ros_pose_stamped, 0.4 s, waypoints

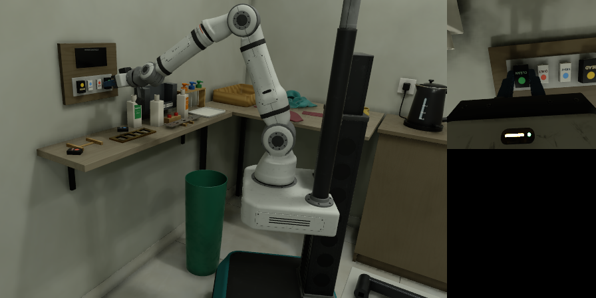R 717 -152 995, 87 -42 -27, 43 90 0, 27. Base. Camera 179 1183 1231, 6 -94 -33, -100 -8 6
pose: {position: {x: 0.7175, y: -0.1520, z: 0.9947}, orientation: {x: 0.177, y: 0.777, z: -0.133, w: 0.590}}
gripper: {position: 0.0270}
base: {forward: 0.0000, left: 0.0000, turn_left: 0.000}

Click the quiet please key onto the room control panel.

pose: {position: {x: 0.7151, y: -0.1514, z: 0.9954}, orientation: {x: 0.176, y: 0.777, z: -0.133, w: 0.590}}
gripper: {position: 0.0420}
